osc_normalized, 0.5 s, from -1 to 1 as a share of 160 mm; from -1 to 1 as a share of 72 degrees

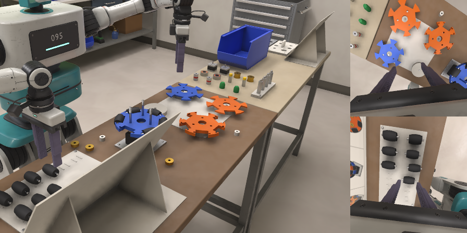R 326 -233 924, 0 1 -100, -100 7 0, 55. L 409 373 1053, 0 0 -100, 54 -84 0, 87. Base. Camera 1008 -764 1520, -41 78 -48, 87 49 6

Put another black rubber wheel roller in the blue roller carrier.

[-0.004, -0.012, -0.002, -0.002, -0.003, 0.005, 0.14, 0.000, 0.000, 0.000, 0.000, 0.000, 0.000, -0.36, 0.000, 0.000, 0.000]
